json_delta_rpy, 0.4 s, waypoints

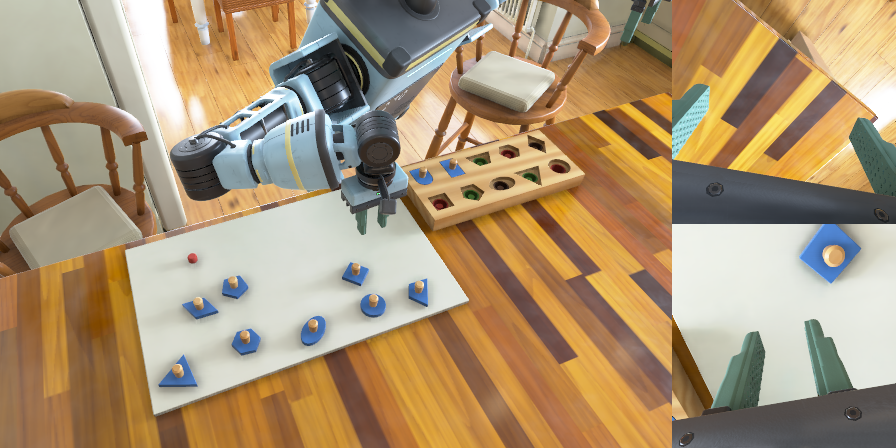R 332 -390 98, 0 1 -100, -37 -93 -1, 33. L 463 400 244, 1 0 -100, 0 100 0, 110. Base. Camera 748 -935 853, -46 49 -74, 73 68 0

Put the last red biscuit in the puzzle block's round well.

{"right": {"position": {"x": -101.5, "y": -107.1, "z": -4.1}, "rotation": {"roll": -0.2, "pitch": 0.3, "yaw": 0.0}}, "left": {"position": {"x": 0.2, "y": 0.6, "z": -0.2}, "rotation": {"roll": 0.1, "pitch": 0.1, "yaw": 0.1}}, "base": {"forward": -0.1, "left": 0.2, "turn_left": 0.0}}
